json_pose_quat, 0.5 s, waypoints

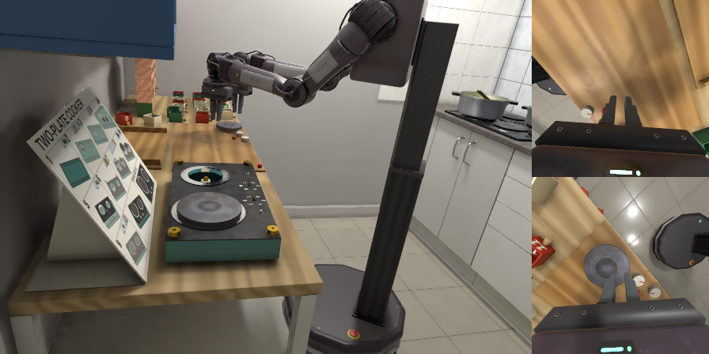R 618 -77 105, 0 0 -100, -100 0 0, 15. L 616 106 110, 0 0 -100, 100 0 0, 15. Base. Camera -106 1356 496, 33 -86 -40, -91 -40 10
{"right": {"position": [0.618, -0.077, 0.105], "rotation": [0.001, 0.707, -0.707, -0.002], "gripper": 0.015}, "left": {"position": [0.616, 0.106, 0.110], "rotation": [0.002, -0.708, -0.706, 0.000], "gripper": 0.015}, "base": [0.000, 0.000, 0.000]}

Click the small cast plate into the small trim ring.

{"right": {"position": [0.618, -0.076, 0.105], "rotation": [0.001, 0.707, -0.707, -0.001]}, "left": {"position": [0.616, 0.108, 0.109], "rotation": [0.000, -0.708, -0.706, 0.000]}, "base": [0.002, -0.026, -0.074]}
